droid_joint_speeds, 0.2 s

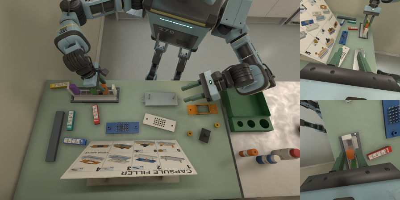R joints 120 46 -87 86 -74 90 -70, 553 -249 106, -10 25 -96, 94 35 0, 34. L joints 87 48 -35 117 -90 69 -14, 520 140 229, 37 -75 -55, -92 -37 -11, 46. Torso joints 394. Base. Camera 849 62 799, -40 -8 -91, -32 94 6

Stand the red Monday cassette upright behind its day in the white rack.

[0.19, 0.04, 0.09, 0.15, -0.02, 0.09, 0.22, 0.69, 0.09, 0.06, -0.04, 0.25, -0.09, 0.14, -0.16, 0.58, 0.000, 0.000, 0.000, 0.00]
